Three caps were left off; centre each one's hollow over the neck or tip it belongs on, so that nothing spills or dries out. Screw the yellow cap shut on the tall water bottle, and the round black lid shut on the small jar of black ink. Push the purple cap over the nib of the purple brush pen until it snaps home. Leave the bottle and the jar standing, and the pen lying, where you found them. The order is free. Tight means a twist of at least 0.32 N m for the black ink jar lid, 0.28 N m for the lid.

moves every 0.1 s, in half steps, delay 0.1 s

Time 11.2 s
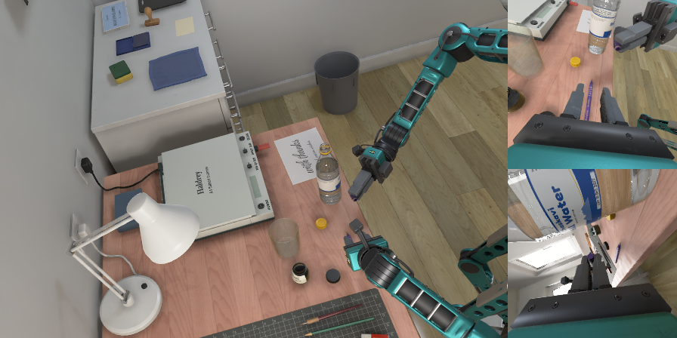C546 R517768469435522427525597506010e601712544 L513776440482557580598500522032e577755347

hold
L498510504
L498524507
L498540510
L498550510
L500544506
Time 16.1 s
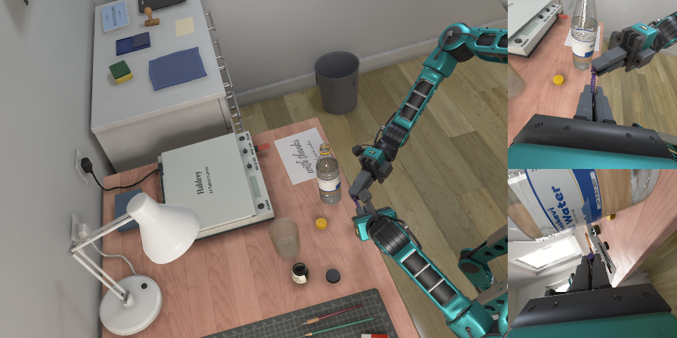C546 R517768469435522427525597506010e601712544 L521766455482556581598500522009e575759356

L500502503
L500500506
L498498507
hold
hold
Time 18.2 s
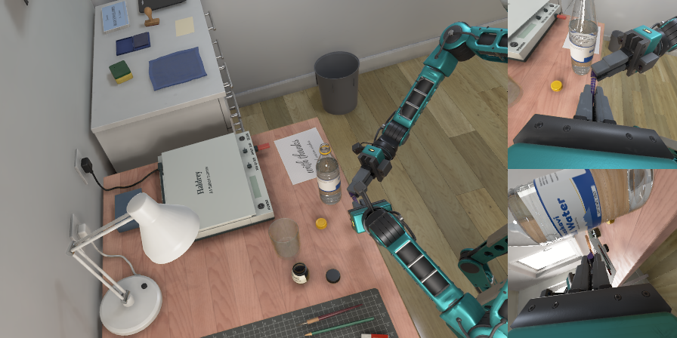C546 R517768471434522428525597506010e601712544 L520767459482557580598500522009e573760359

L502500490
hold
hold
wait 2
R498500501499500498524
L502500499
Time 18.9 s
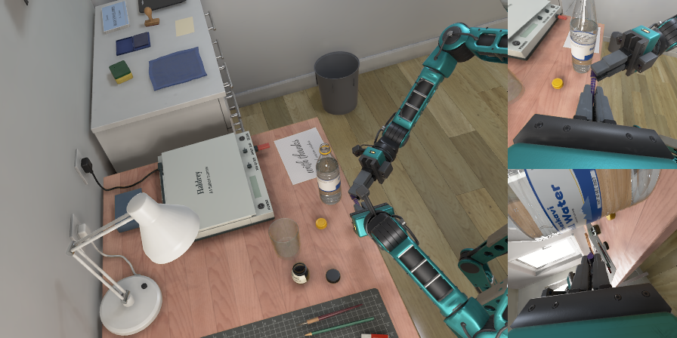C546 R517768469435522427525597506010e601712544 L520767457482556581598500522009e573759358

hold
hold
hold
R502500499
R505498503 L499500496
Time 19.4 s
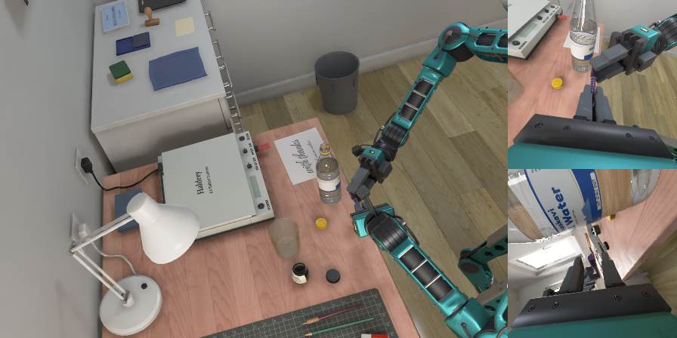C546 R517768469435522427526596506034e601712544 L520767457482556581598500522009e573759358

R512496514e509490511 L501500489
R525490520504496505500e516480518 L503506479
R543480526512490514500e526470527 L499514469
R546474511522480523500 L491530462
R533474480530470532500 L479550460499500498500e514496477
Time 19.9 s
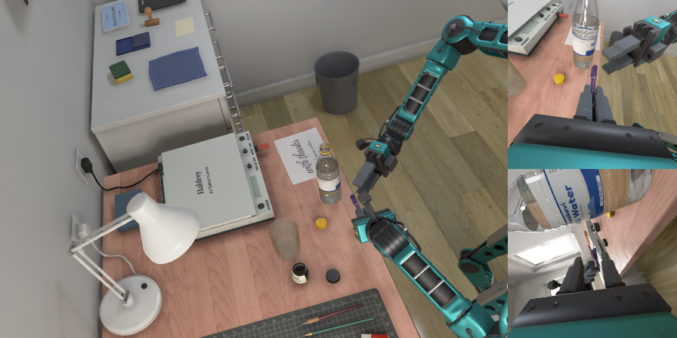C546 R524765474438522425519597513034e605706549 L520769451482556581598500522009e576758352

R522476458535466538500 L473558463e511498485
R522478452538464541500 L471558467497500500500
R522478455538464538500 L478552474
R519480460534468534500 L486542483
R514486470526476527500 L495530491
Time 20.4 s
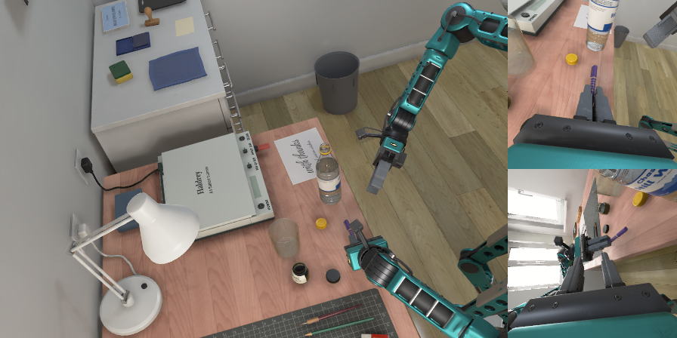C546 R531758463455531416475586545034e600697547 L513784443482557580598500522009e578757350

R510492481516484518500 L500520497
R505494488508490509500 L500512500
hold
hold
hold
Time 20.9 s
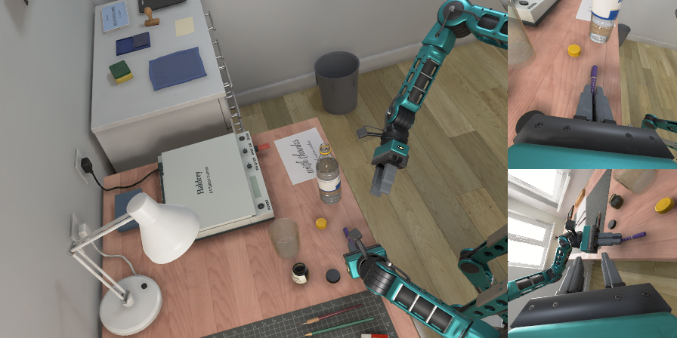C546 R533757459460535415460576550034e599694545 L513787442482557580598500522009e578757350

L500502500500500500540
L500502500500500500540
L500502500500500500540
L498500501500500500538
L500498500
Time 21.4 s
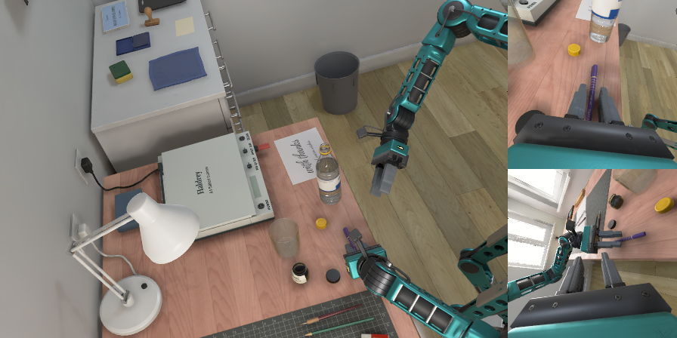C546 R533757459460535415460577550034e599694545 L513788442482557580598500522034e578757350

hold
L500500500
hold
R499498498503498503500 L500494500
R498496494507494508500 L500486500
